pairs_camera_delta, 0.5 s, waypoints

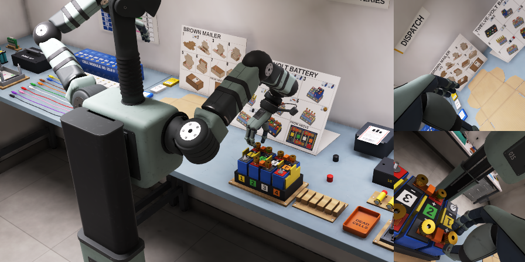R 211 39 1832, 6 86 50, -87 29 -39, 25, tips 13 21 105, 20 58 105, 5 58 106, -8 34 55. L -217 -325 1968, 6 87 50, -63 42 -66, 81, tips 13 10 103, 18 -89 104, 3 -89 105, -11 -90 102. Base. Camera 1087, -6 -87 -50

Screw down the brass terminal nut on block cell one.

R: position x=-1 y=+0 z=+1 rotation rx=-3.2 ry=-38.9 rz=-22.9 grip=-1 thumb thumb_x=+0 thumb_y=+0 thumb_z=+0 index index_x=+0 index_y=-1 index_z=+0 middle middle_x=+0 middle_y=+0 middle_z=+0 ring ring_x=+0 ring_y=+0 ring_z=-1 | L: position x=-1 y=+0 z=+0 | base forward=+0 left=+0 turn_left=+0.0
